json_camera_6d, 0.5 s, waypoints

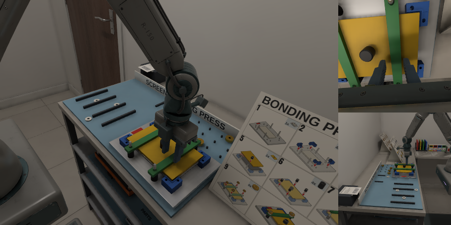R 6 114 576, -10 82 56, 69 46 -55, 35. Base. Camera 1323, 7 -81 -58
{"arm": {"position": [0.006, 0.114, 0.576], "rotation": [0.712, -0.334, 0.618, 0.695, 0.460, -0.552], "gripper": 0.035}, "base": [0.000, 0.000, 0.000]}

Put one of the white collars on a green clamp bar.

{"arm": {"position": [-0.103, 0.043, 0.620], "rotation": [0.789, -0.289, 0.542, 0.607, 0.497, -0.620], "gripper": 0.035}, "base": [0.000, 0.000, 0.000]}
